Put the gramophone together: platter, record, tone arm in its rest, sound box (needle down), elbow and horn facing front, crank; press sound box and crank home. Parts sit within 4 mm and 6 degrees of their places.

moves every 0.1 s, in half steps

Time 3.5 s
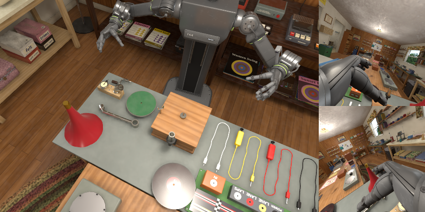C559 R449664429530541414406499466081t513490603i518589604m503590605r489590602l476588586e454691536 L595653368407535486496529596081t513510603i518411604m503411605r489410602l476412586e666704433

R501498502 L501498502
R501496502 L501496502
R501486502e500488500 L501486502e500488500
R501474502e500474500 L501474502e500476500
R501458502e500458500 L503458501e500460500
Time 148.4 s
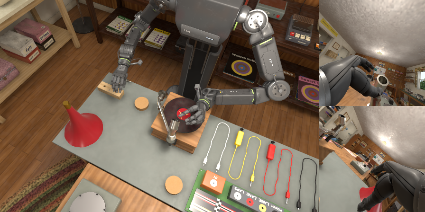C559 R457711404488579440485439422081t511490603i519584606m504587606r488582604l478568592e480696522 L531682347411508455469562572052t513493605i520428606m505429605r492466556l482467550e635680384

Rt501498500r502508498
Rm500501500l501506497
Rt501501501
R500498500501500502500t500504501i500499500m500497500r500499500l500498502 L505496502499500498500
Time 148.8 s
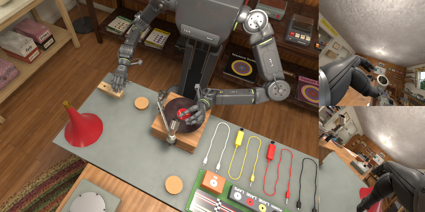C559 R457711404488579440485439422081t512488603i517585605m503589605r490589602l477585587e480696522 L531682347411508455469562572052t513493605i520428606m505429605r492466556l482467550e635680384

R499494496505502509500t500506502i500497500m500495500r500495500 L522486507499500490500
R498488488509502520500t500507502i500498500l500499501 L543474512497502480500
R494484470515504531500i500501499m500495500r500496500l500499500 L559472511495502468500
R488482453519504540500t500504500m500495500r500496500l500499501 L570476507492504460500
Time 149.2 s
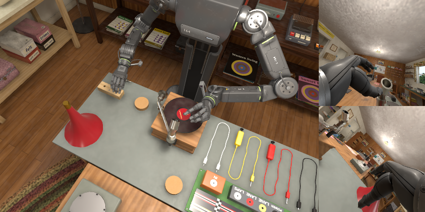C559 R456709402479580444490442419073t512495605i517579607m504583605r490584602l477582589e480698519 L537679348412517455476566572052t513493605i520428606m505429605r492466556l482467550e641675384

R481484435522504543500t500503500 L570488498492504454500
R473488425522504545500i500506498m500499500 L566502493491506452500
R469490420523502547500t501512501i501500500m500497500 L561516491491506450500
R466490417521502548500t500501500i501503499m499500500 L558526490491506450500
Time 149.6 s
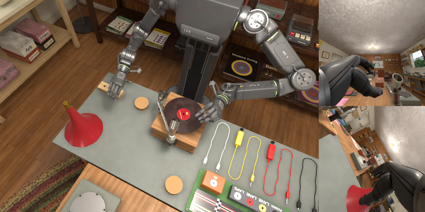C559 R452708391459579455502451413064t513502605i517579607m504580605r490581602l477582589e478703504 L547680347418537456496572569052t513493605i520428606m505429605r492466556l482467550e653664386

R463492420521500548500t500498499i500503498m500501500 L554538491491504450500
R462494422521500548500i500504498m500501500 L553546494493504450500
R461496427519500548500i500504498 L552554496493504450500
R461496431519498548500t500499500 L552560498493506450500
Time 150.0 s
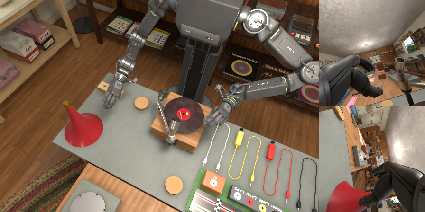C559 R445707378439570463513463408069t512498604i517579607m503581605r490581602l477582589e474703489 L556688346430556456517573566052t513493605i520428606m505429605r492466556l482467550e660657390

R459496440518498549500 L554568502493506450500
R458498447518498551500t500510501m500497500 L554574504491506450500
R455500459518496549500t501500500i500506498m501500500 L560578508491504452500
R454502467516496550500t500499500i500503498m500501500 L564582511491504452500
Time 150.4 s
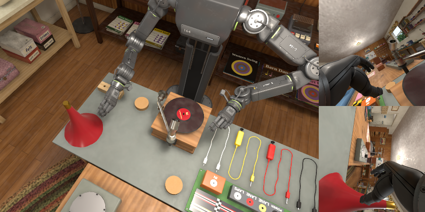C559 R438706370423555468522477405066t513502605i517580607m504580605r490581602l477582589e472701479 L565700346446571455538569562052t513493605i520428606m505429605r492466556l482467550e664653393

R452504479514494550500i500503498 L565574511493504458500
R449506488514494550500 L561562510496504465500
R446512498512494551500t500499500i500503498 L545540507498502477500
R443516506509494550500i500503498
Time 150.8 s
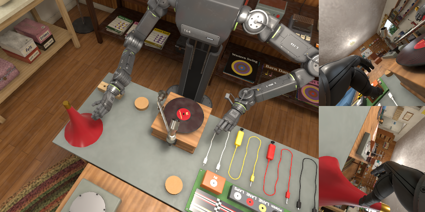C559 R429707368411535469530491405069t513498605i517579607m503581605r490581602l477582589e469699477 L574710347458578454551562559052t513493605i520428606m505429605r492466556l482467550e667651395

R443524508507494544500t500504500i500506498m500499500l500502499 L510508503
R447528506505496537500t501516501i500501500m500496500l500501499
R463522503t501527499i500494501m500492500l500501500
R480512503502498512500t500495500i501502499m500501500l500499501
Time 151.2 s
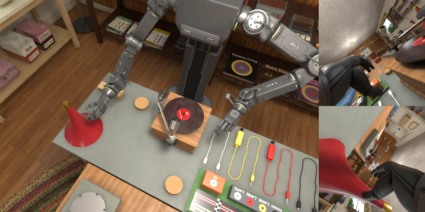C559 R422710368407519468533499405048t513516605i517577608m503576605r490581602l476583588e470699477 L575710347459579454552562559052t513493605i520428606m505429605r492466556l482467550e667651396

R492504503i501505498
R499500503i500505498
Ri500501499
hold
Rt500499499
hold
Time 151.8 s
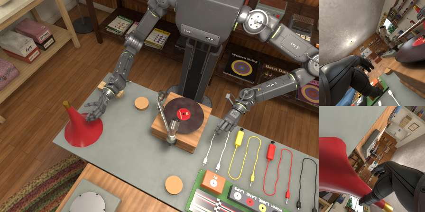C559 R421710368407518467533500406070t513498605i518581606m503581605r490581602l477581590e470699477 L575710347459579454552562560052t513493605i520428606m505429605r492466556l482467550e667651396

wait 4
L499498503
hold
hold
hold
R476504494
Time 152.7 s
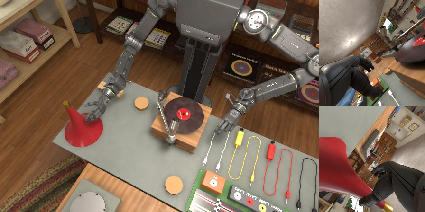C559 R421710368407518467533500406070t513498604i518581606m503581605r490581602l477581590e470699477 L575710347459579454552562559052t513493605i520428606m505429605r492466556l482467550e667651396

R452508485
R431510480
R426512478
R431512480
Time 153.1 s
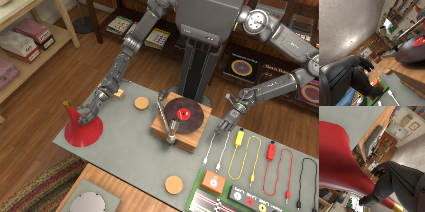C559 R411712365407517467533500406070t513498604i518581606m503581605r490581602l477581590e468697472 L575710347459579454552562560052t513493605i520428606m505429605r492466556l482467550e667651396

R436510481
R441510483
R445508483
R460506489
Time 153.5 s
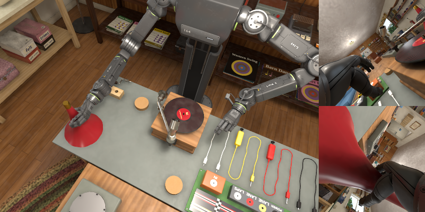C559 R402714361407517467533500406070t513498604i518581606m503581605r490581602l477581590e466694465 L575710347459579454552562559052t513493605i520428606m505429605r492466556l482467550e667651396

hold
hold
hold
R501498502
hold
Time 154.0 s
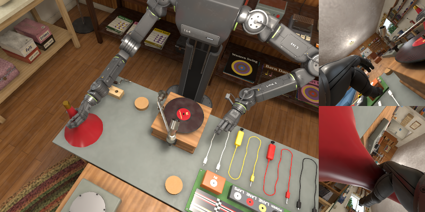C559 R400714361407518467533500406070t513498604i518581606m503581605r490581602l477581590e466693463 L575710347459579454552562559052t513493605i520428606m505429605r492466556l482467550e667651396

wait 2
Rt500506500i500496500m500495500r500495500l500495502
hold
Rt500506500i500496500m500495500l500495502
Rt500506500i500496500m500495500r500495500l500495501
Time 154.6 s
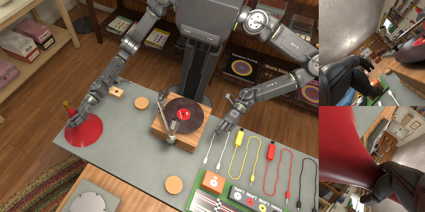C559 R400714361407518467533500406061t513503604i518577606m503576605r490577602l477576591e466693463 L575710347459579454552562559052t513493605i520428606m505429605r492466556l482467550e667651396

Rt500506500i500496500m500495500l500495500
Rt500506500i500496500m500495500r500495500
Rt500505500i500496500m500495500r500495500l500497500
Rt500505500i500496500m500495500r500495500l500495500
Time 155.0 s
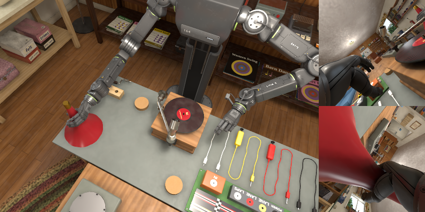C559 R400714361407518467533500406049t513510604i518572606m503570605r490571602l477570592e466693463 L575710347459579454552562559052t513493605i520428606m505429605r492466556l482467550e667651396

Rt500504500i500496500m500495500r500495500l500495500
Rt500504500i500495500m500495500r500495500l500496500
Rt500503500i500495500m500495500r500495500l500496500
Rt500504500i500495500m500495500r500495500l500495500
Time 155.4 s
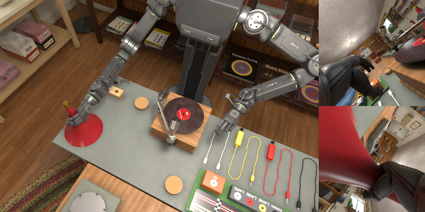C559 R400714361407518467533500406038t513514604i518566606m503564605r490565602l477565592e466693463 L575710347459579454552562559052t513493605i520428606m505429605r492466556l482467550e667651396

Rt500499500i500495500m500495500r500495500
Ri500495500m500495500r500495500l500495500
Ri500501500m500495500r500495500l500495500
Ri500502500m500495500r500495500l500495500
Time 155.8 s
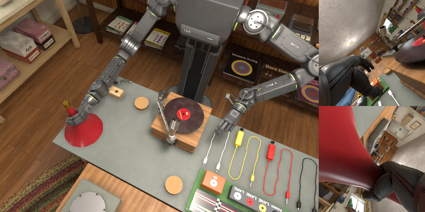C559 R400714361407518467533500406034t513513604i517562606m504558605r490559602l477558592e466693463 L575710347459579454552562560052t513493605i520428606m505429605r492466556l482467550e667651396

Rm500495500r500495500l500495500
Rm500495500r500495500l500495500
Rm500495500r500495500
Rm500495500r500495500l501501500
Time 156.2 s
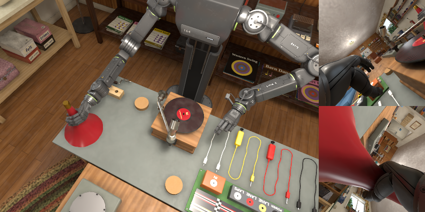C559 R400714361407518467533500406033t513513604i518565606m504552605r490553602l476553592e466693463 L575710347459579454552562560052t513493605i520428606m505429605r492466556l482467550e667651396

Rm500495500r500494500
Rm500495500r500494500
Rm500495500r500494500
Rm500495500r500495500
